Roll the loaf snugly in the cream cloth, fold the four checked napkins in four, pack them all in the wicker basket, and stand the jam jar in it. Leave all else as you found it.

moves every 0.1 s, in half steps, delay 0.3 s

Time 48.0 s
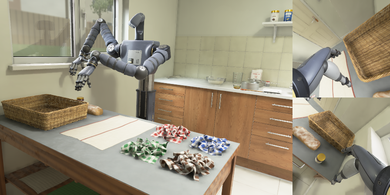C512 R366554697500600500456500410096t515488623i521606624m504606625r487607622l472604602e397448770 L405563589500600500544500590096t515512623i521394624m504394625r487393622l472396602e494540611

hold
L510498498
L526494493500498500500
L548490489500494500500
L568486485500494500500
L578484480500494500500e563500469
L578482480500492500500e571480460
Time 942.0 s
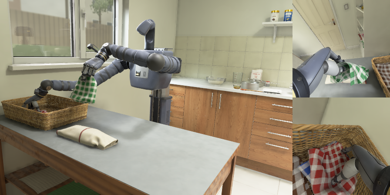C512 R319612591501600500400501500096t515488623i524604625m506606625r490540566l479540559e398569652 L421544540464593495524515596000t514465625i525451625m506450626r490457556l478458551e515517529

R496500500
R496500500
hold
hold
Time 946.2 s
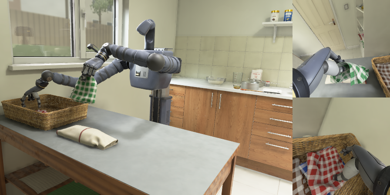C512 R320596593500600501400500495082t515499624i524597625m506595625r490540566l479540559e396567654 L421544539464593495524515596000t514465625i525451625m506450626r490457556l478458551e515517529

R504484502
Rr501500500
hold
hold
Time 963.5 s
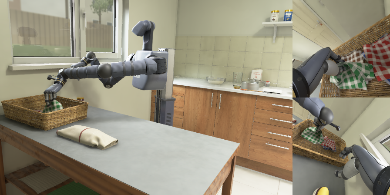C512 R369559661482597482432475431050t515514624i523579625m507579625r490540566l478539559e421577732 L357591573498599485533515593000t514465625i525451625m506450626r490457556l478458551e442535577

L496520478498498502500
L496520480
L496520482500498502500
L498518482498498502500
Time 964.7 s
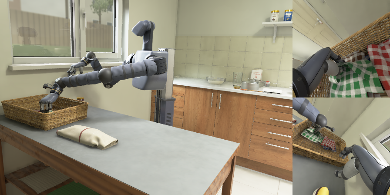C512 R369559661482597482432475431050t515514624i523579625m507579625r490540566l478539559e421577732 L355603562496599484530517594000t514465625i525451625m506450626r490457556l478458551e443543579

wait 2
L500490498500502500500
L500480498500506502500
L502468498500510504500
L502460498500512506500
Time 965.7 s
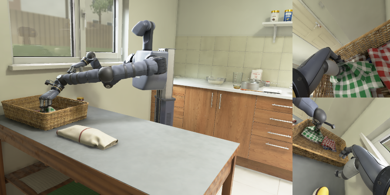C512 R369559660482597482432475431050t515514624i523579625m507579625r490540566l478539559e421577732 L355596561490598484536518591000t514465625i525451625m506450626r490457556l478458551e445539570

L496462494500516506500
L494464492500516504500
L494466492500516504500
L494466494500516504500
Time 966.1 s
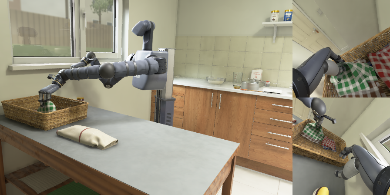C512 R369559661482597482432475431050t515514624i523579625m507579625r490540566l478539559e421577732 L354587560485598485545520587000t514465625i525451625m506450626r490457556l478458551e448534561

L494464492500518504500
L496466492500518504500
L496466494500516506500
L494466494500516506500e514478478
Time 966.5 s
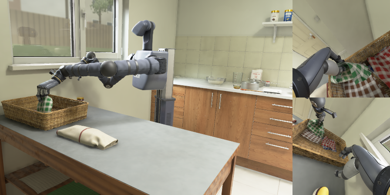C512 R369559661482597482432475431050t515514624i523579625m507579625r490540566l478539559e421577732 L352579559481597487555522581000t514465625i525451625m506450626r490457556l478458551e451530555

L494472494500514504500e510480484
L496480496500510502500e506490490
L500490498
hold
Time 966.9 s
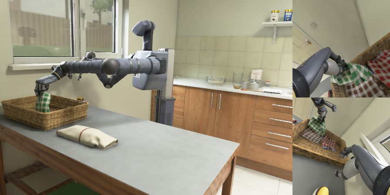C512 R369559660482597482432475431050t515514624i523579625m507579625r490540566l478539559e421577732 L351572557476596489564524573000t514465625i525451625m506450626r490457556l478458551e454527550

hold
hold
hold
hold
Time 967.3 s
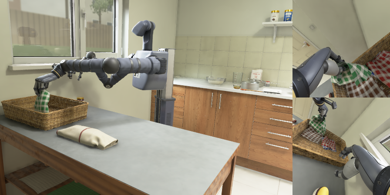C512 R369559660482597482432475431050t515514624i523579625m507579625r490540566l478539559e421577732 L351570557475596490566525571000t514465625i525451625m506450626r490457556l478458551e455525548

hold
hold
hold
hold
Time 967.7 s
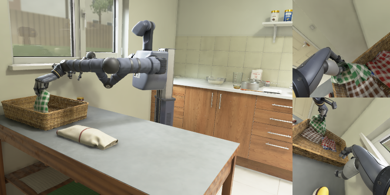C512 R369559661482597482432475431050t515514624i523579625m507579625r490540566l478539559e421577732 L351570557475596490566525571000t514465625i525451625m506450626r490457556l478458551e455525548

hold
L496502498498498504500
L494504496494498508500
L490508496490496510500
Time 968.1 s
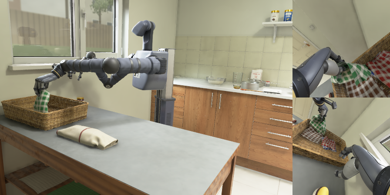C512 R369559661482597482432475431050t515514624i523579625m507579625r490540566l478539559e421577732 L351570557475596490566525571000t514465625i525451625m506450626r490457556l478458551e455525548

L488508494486494514500
L486510492486492516500
L486510492486494516500
L488514494486494514500
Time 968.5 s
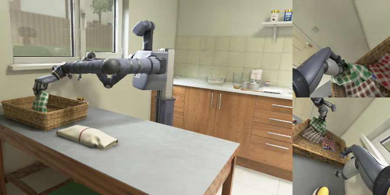C512 R369559660482597482432475431050t515514624i523579625m507579625r490540566l478539559e421577732 L349571556470594486563531571000t514465625i525451625m506450626r490457556l478458551e454526549

L494518496490496510500
L498522500494498506500
L502526504494500504500
L506524508496500504500
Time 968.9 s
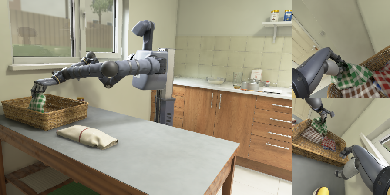C512 R369559661482597482432475431050t515514624i523579625m507579625r490540566l478539559e421577732 L346574554460588474554546570000t514465625i525451625m506450626r490457556l478458551e453530552

L508522512496500504500
L512520516496500502500e502506500
L516520520496500502500e498504502
L516516520
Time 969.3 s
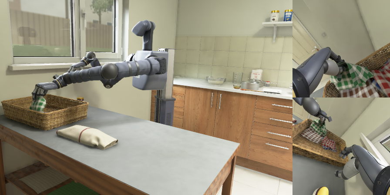C512 R369559660482597482432475431050t515514624i523579625m507579625r490540566l478539559e421577732 L346578555458586471553550569000t514465625i525451625m506450626r490457556l478458551e452533553

L516516520498500502500
L514516518
L512514516
L512514518
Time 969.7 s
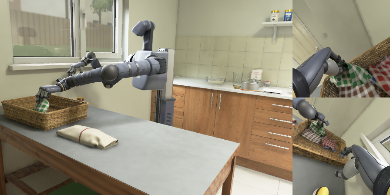C512 R369559661482597482432475431050t515514624i523579625m507579625r490540566l478539559e421577732 L349583559456584469552552568000t514465625i525451625m506450626r490457556l478458551e453535553

L512514516
L510510514
L508506508
L504504504
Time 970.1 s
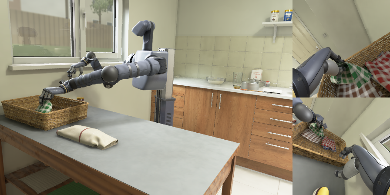C512 R369559660482597482432475431050t515514624i523579625m507579625r490540566l478539559e421577732 L352585562455584468552553567000t514465625i525451625m506450626r490457556l478458551e453537553

hold
hold
hold
hold
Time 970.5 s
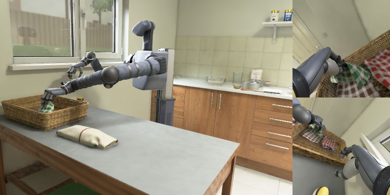C512 R369559661482597482432475431050t515514624i523579625m507579625r490540566l478539559e421577732 L353587564455584468552553567000t514465625i525451625m506450626r490457556l478458551e453538553

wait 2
L502502504504498498500
L504506506506498496500
L508512508510496496500
L510516510514494494500
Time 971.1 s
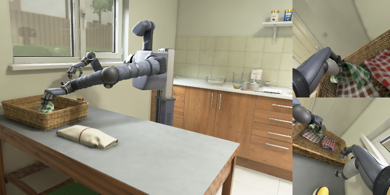C512 R369559661482597482432475431050t515514624i523579625m507579625r490540566l478539559e421577732 L353587564456584468552553567000t514465625i525451625m506450626r490457556l478458551e453538553

L510518512516494492500
L510516512516496492500
L510516510516496494500
L510516510514494494500e502502500
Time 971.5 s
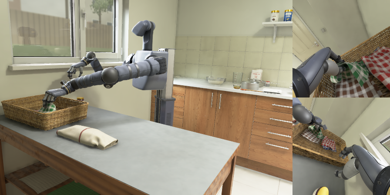C512 R369559660482597482432475431050t515514624i523579625m507579625r490540566l478539559e421577732 L355590567460588474551544573000t514465625i525451625m506450626r490457556l478458551e453539554

L512518512514494492500e500502502
L510516512516494492500e502502500
L510518510516494494500
L508518510514496494500
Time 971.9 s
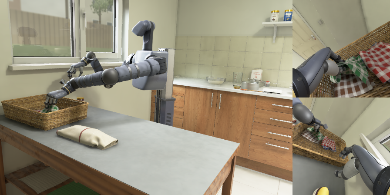C512 R369559660482597482432475431050t515514624i523579625m507579625r490540566l478539559e421577732 L358594569466593483551533580000t514465625i525451625m506450626r490457556l478458551e453541554

L508518508512496494500
L508516508510496494500
L508518508510498494500
L508518508510498494500
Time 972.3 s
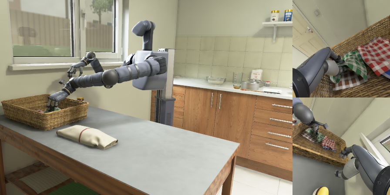C512 R369559660482597482432475431050t515514624i523579625m507579625r490540566l478539559e421577732 L360598572471596492549521584000t514465625i525451625m506450626r490457556l478458551e453542554

L506514506510498494500
L504508504508498496500
L502504502
hold
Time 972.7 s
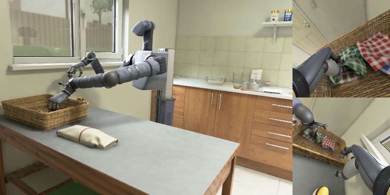C512 R369559661482597482432475431050t515514624i523579625m507579625r490540566l478539559e421577732 L362602574475597498548514587000t514465625i525451625m506450626r490457556l478458551e454544554

hold
hold
L500502502498500500500
L502504504494502500500
L504508506490502502500
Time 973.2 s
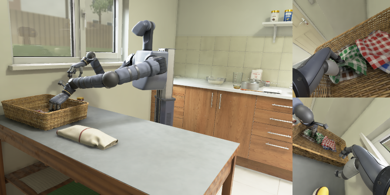C512 R369559661482597482432475431050t515514624i523579625m507579625r490540566l478539559e421577732 L362603574477597501548510587000t514465625i525451625m506450626r490457556l478458551e454545554

L504508508488502502500
L506510508488502502500
L506510508488502502500
L506512508488502502500
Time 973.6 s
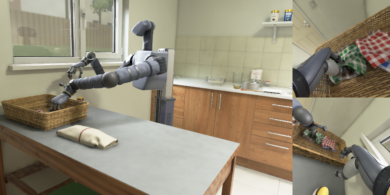C512 R369559661482597482432475431050t515514624i523579625m507579625r490540566l478539559e421577732 L363604575476597496548515586000t514465625i525451625m506450626r490457556l478458551e453545555

L504510510488504502500
L504508508490504502500
L502506504492502500500
L502504502
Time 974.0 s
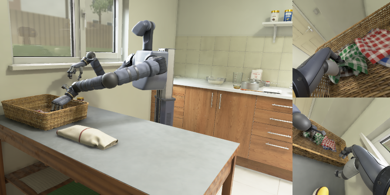C512 R369559661482597482432475431050t515514624i523579625m507579625r490540566l478539559e421577732 L363606576475596489549523584000t514465625i525451625m506450626r490457556l478458551e453546557

hold
hold
hold
L502500502t506460480i493517492m498517489e498494500
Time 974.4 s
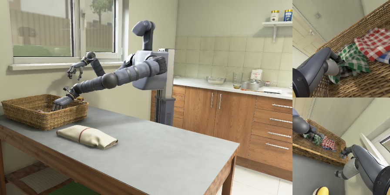C512 R369559661482597482432475431050t515514624i523579625m507579625r490540566l478539559e421577732 L364607577474595484551528582000t514465625i525451625m506450626r490457556l478458551e452547559

L504500504502498500500t503479491i498502498m499503495r500502504l501502502e498494500
L504500504t502502498i500485501m500487499r500503508l500501504
L504500504t501511499i500481500m500482500r500502506l500502505
Lt501515500i499482499m500483500
L502500502t500511500i499490499m500491500r500500502l500500502
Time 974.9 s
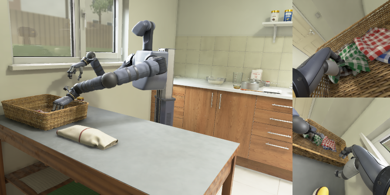C512 R369559661482597482432475431050t515514624i523579625m507579625r490540566l478539559e421577732 L364607578474595484550528582000t514464625i525450626m506449625r490458557l478459551e452546559

L502500504t500504500i499497500m500498500r500500502l501500502
L502500504i500501500r500500502
L502498504r500500502l501500502
L502498504t500499500l500500502
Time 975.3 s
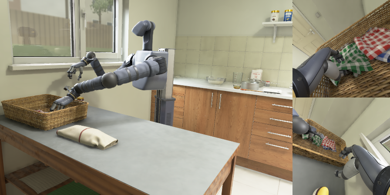C512 R369559661482597482432475431050t515514624i523579625m507579625r490540566l478539559e421577732 L365608578474595484550527582031t515476624i524430625m506430625r490460563l478461556e452547559

L502498504
L504500502
L504500502
L502500502
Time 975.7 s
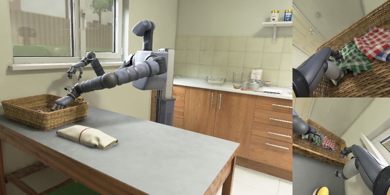C512 R369559661482597482432475431050t515514624i523579625m507579625r490540566l478539559e421577732 L366607579474595484550527582031t515476624i524431625m506430625r490460566l479461559e452547559

hold
hold
hold
L502500504
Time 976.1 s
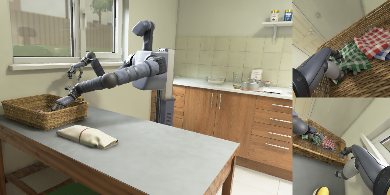C512 R369559660482597482432475431050t515514624i523579625m507579625r490540566l478539559e421577732 L366607580474595484550527582030t515476624i524431625m506430625r490460566l478461560e452547559

L504498506
L506498510502502498500
L508498512504502498500
L508498514
L510500514502500498500
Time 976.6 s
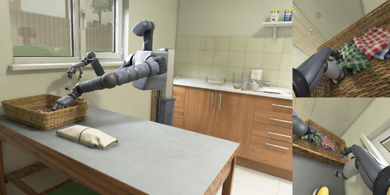C512 R369559661482597482432475431050t515514624i523579625m507579625r490540566l478539559e421577732 L367607581474595484550527582030t515476624i524431625m506430625r490460566l478461560e452547559

L508500516504500498500
L508498516504500498500
L508498514
L510498514502500498500
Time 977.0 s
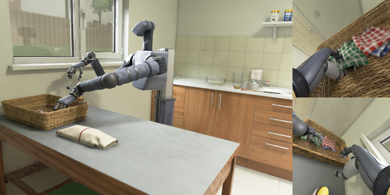C512 R369559661482597482432475431050t515514624i523579625m507579625r490540566l478539559e421577732 L369607584475596487551524582030t515476624i524431625m506430625r490460566l478461560e452547559

L510492514502502498500
L510482512502504498500
L508472510502506500500e500480490
L510464510500506500500e500474488
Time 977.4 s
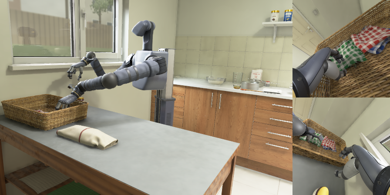C512 R369559661482597482432475431050t515514624i523579625m507579625r490540566l478539559e421577732 L371607587477597489551522583030t515476624i524431625m506430625r490460566l478461560e452547559

L514458510500508500500
L516450508500508500500
L518444504500510500500
L522438502500512500500
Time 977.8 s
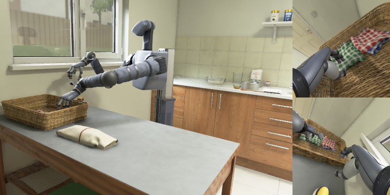C512 R369559660482597482432475431050t515514624i523579625m507579625r490540566l478539559e421577732 L372601589477597490555521581030t515476624i524431625m506430625r490460566l478461560e452544557

L522436500500512500500e513462470
L522436500500512498500e513456472
L522438502500510498500
L522440502500510500500
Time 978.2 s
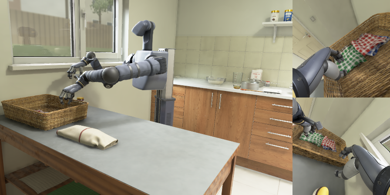C512 R369559661482597482432475431050t515514624i523579625m507579625r490540566l478539559e421577732 L377588590475597492561522576030t515476624i524431625m506430625r490460566l478461560e454538551

L518450500500510500500
L512464500
L506482500500504500500
hold
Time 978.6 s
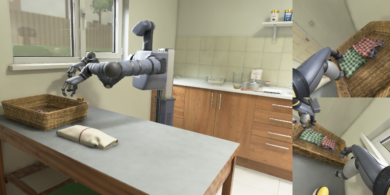C512 R369559661482597482432475431050t515514624i523579625m507579625r490540566l478539559e421577732 L382575591475597494567522571030t515476624i524431625m506430625r490460566l478461560e457530546

hold
L500500500
L500500500t500505500i500495500m500495500
L496504500500498500500t500514500i500486500m500487500
L490508498500496500500t500521500i500479500m500479500
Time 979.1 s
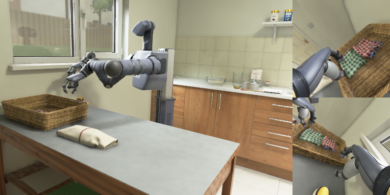C512 R369559661482597482432475431050t515514624i523579625m507579625r490540566l478539559e421577732 L383571591475597495569522569030t515476624i524431625m506430625r490460566l478461560e459528544

L484514498498496500500t500525500i500475500m500475500
L480516496496496500500t500521500i500480500m500476500
L478518496496494500500t500516499
L478520496496494500500i500493499
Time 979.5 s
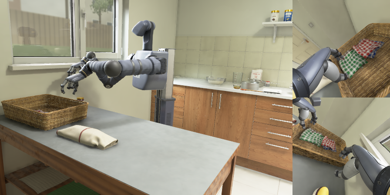C512 R369559660482597482432475431050t515514624i523579625m507579625r490540566l478539559e421577732 L382572591475597494568522570056t515488624i524417625m506417625r490460566l478461560e458529545

L480520496496494500500e488502516
L480518496496494500500
L478518496496494500500
L478520496496496500500
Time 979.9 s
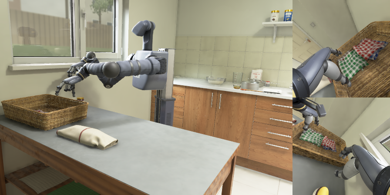C512 R369559661482597482432475431050t515514624i523579625m507579625r490540566l478539559e421577732 L377576590476597491566523572096t515511623i524396625m506394625r490460566l478461560e455531548

L480518496496494500500
L480518496498494500500
L482520496498496500500
L484522498496496502500
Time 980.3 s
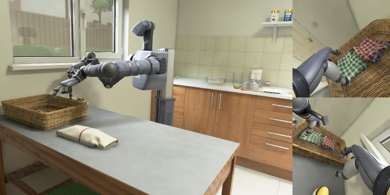C512 R369559661482597482432475431050t515514624i523579625m507579625r490540566l478539559e421577732 L372580589476596487563525574096t515512623i524396625m506394625r490460566l478461560e453532552

L486522498496496502500
L488522498
L490522498498498500500
L490524496
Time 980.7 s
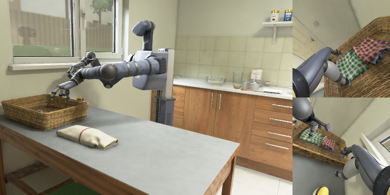C512 R369559661482597482432475431050t515514624i523579625m507579625r490540566l478539559e421577732 L368585588477596483559528576096t515512623i524396625m506394625r490460566l478461560e450534557

L488524496498498502500
L488524498496496502500
L490524498e492508518
L490522498498498500500e494504514
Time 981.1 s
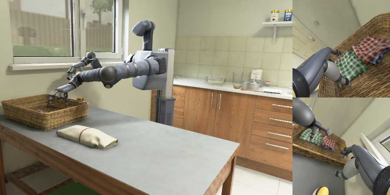C512 R369559661482597482432475431050t515514624i523579625m507579625r490540566l478539559e421577732 L365590587477596482558529576096t515512623i524396625m506394625r490460566l478461560e449537559

L490522498498498500500
L490524498496496500500
L488522498
L488522498498498502500
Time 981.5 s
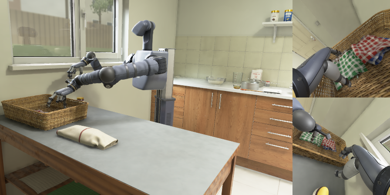C512 R369559661482597482432475431050t515514624i523579625m507579625r490540566l478539559e421577732 L363595587477595479556530577096t515512623i524396625m506394625r490460566l478461560e448539563

L490524496498498502500
L490522498498498500500
L492518498498498500500
L494514498498498500500
